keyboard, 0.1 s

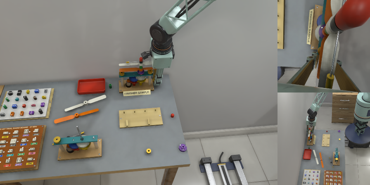R 97 849 786, -1 99 16, -9 -16 98, 34. Base. Camera 879, 0 78 63, 100 -1 0

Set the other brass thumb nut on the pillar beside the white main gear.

-
